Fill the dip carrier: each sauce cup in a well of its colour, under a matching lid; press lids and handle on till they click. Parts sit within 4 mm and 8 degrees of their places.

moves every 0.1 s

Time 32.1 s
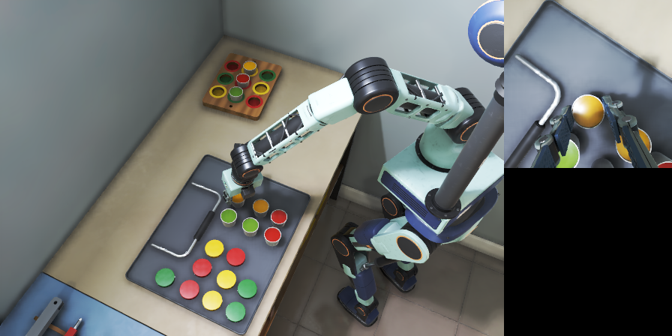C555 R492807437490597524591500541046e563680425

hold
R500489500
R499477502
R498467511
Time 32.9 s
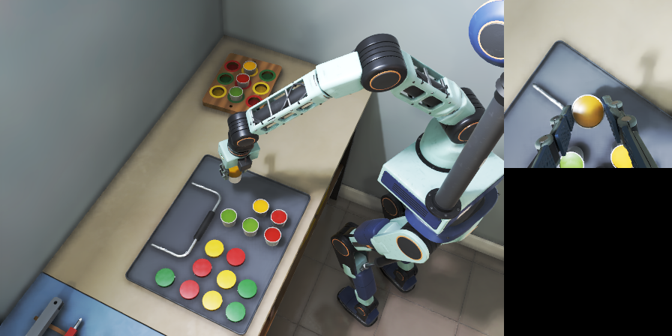C555 R489791452490597524591500541046e566672434

R490499551
R490501551
R490502551
R490501552
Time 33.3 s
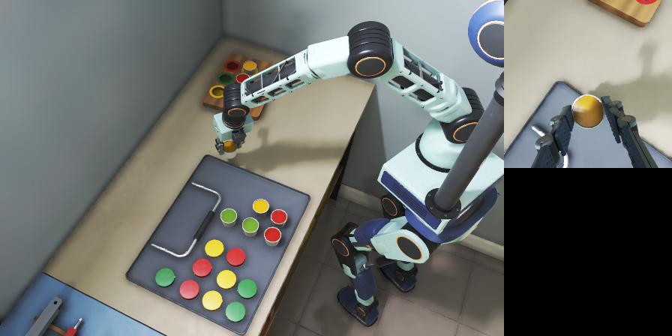C555 R485792475490597523591500541046e563675446

R491500552
R491500551
R490500550
R490501552
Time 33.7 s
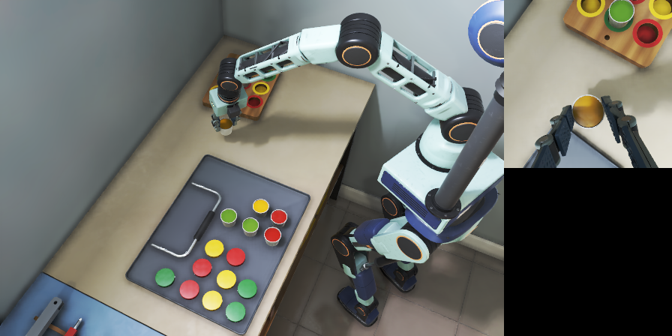C555 R481792498490597523591500541046e560679459

R491501552
R491500551
R490500551
R490501551
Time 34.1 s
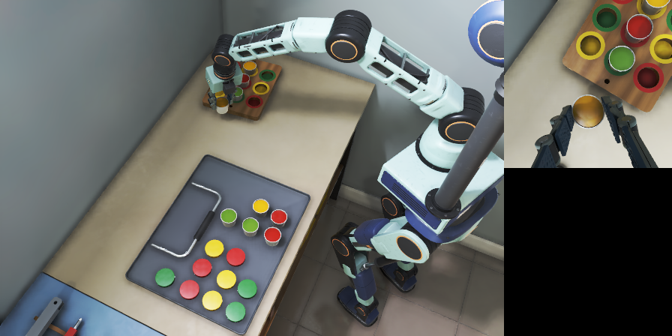C555 R477792520490597523591500541046e557688472

R490501551
R491501550
R491501547
R493500535
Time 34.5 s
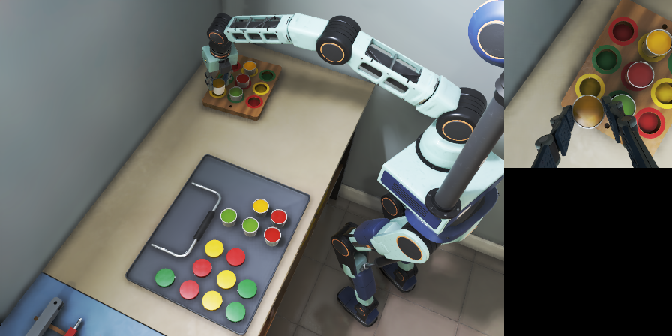C555 R474792542490597523591500541046e555703485

R495499522
R497499511
hold
R500500500
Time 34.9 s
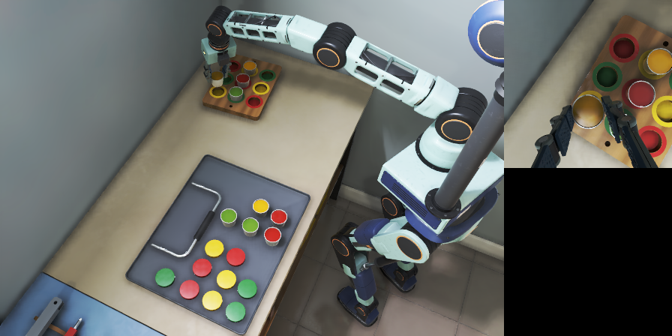C555 R472792549490597523591500541046e555710489

hold
hold
hold
hold
R500508500
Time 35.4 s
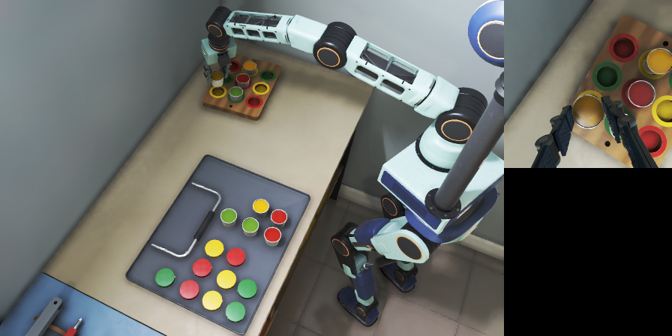C555 R472792548489597524591500541046e555710489

R500517500
R500524500
R499524500
R499520499
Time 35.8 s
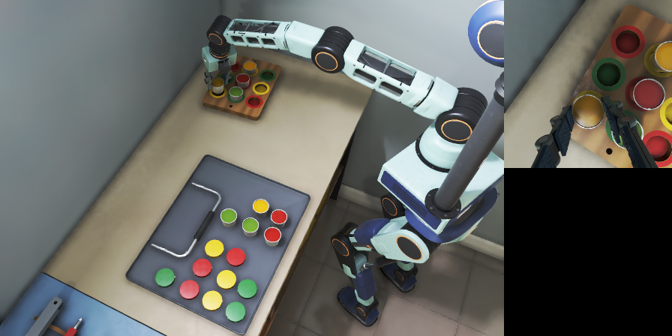C555 R472802548490597524591500541046e554715489

R500514500500500500516
R501507500
hold
hold
